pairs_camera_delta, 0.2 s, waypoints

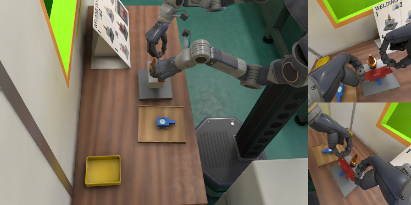R 23 -215 1276, 13 75 65, -81 46 -36, 17, tips 16 30 124, 25 61 126, 7 61 125, -10 42 56, -22 41 51. L 30 -123 1217, -11 28 95, 98 -13 15, 17, tips 15 -31 124, 24 -63 125, 6 -64 125, -10 -43 56, -22 -42 51. Base. Camera 1093, 5 -56 -83

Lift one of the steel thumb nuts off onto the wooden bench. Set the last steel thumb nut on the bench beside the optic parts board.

R: position x=+2 y=-25 z=+16 rotation rx=+0.1 ry=-1.3 rz=-2.1 grip=-15 thumb thumb_x=+2 thumb_y=+15 thumb_z=-4 index index_x=-2 index_y=-9 index_z=-3 middle middle_x=+0 middle_y=-6 middle_z=-2 ring ring_x=+0 ring_y=-1 ring_z=+1 little little_x=+0 little_y=+0 little_z=+0 | L: position x=+7 y=-3 z=-6 rotation rx=-0.5 ry=+4.2 rz=+6.2 grip=-15 thumb thumb_x=+1 thumb_y=-12 thumb_z=-3 index index_x=-1 index_y=+5 index_z=-2 middle middle_x=+1 middle_y=+7 middle_z=-2 ring ring_x=+0 ring_y=+0 ring_z=+0 little little_x=+0 little_y=+0 little_z=+0 | base forward=+0 left=+0 turn_left=+0.0
